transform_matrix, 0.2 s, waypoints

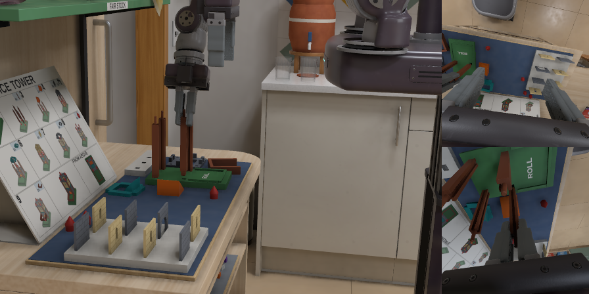R 454 53 162, -1 34 -94, -100 -4 0, 13. L 337 240 328, 0 0 -100, 0 100 0, 94. Base. Camera 112 1452 467, 18 -95 -25, -98 -19 2
right matrix: 0.044 -0.999 -0.011 0.454 -0.938 -0.045 0.343 0.053 -0.344 -0.004 -0.939 0.162; gripper: 0.013
left matrix: -1.000 0.000 -0.002 0.337 0.000 1.000 -0.001 0.240 0.002 -0.001 -1.000 0.328; gripper: 0.094
base: 0.000 0.000 0.000

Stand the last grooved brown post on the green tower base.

right matrix: 0.043 -0.999 -0.011 0.453 -0.938 -0.045 0.343 0.053 -0.344 -0.005 -0.939 0.157; gripper: 0.000
